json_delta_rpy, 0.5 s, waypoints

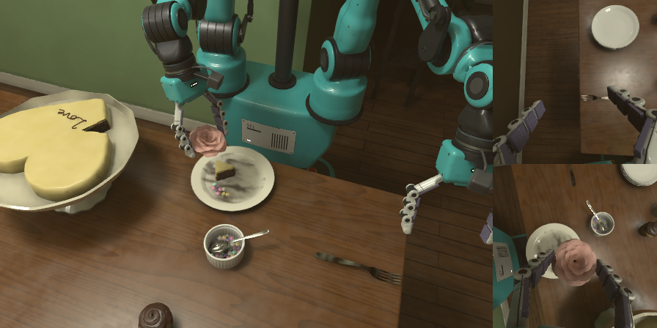R 428 -50 194, 15 30 -94, 91 -42 1, 82. L 532 432 232, 37 7 -93, 19 -98 0, 116. Camera 964 234 806, -62 -22 -76, -34 94 0

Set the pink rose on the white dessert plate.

{"right": {"position": {"x": -42.5, "y": 73.3, "z": -105.7}, "rotation": {"roll": 0.4, "pitch": 0.4, "yaw": 8.9}, "grip": 0.69}, "left": {"position": {"x": 0.2, "y": 0.6, "z": 0.0}}}
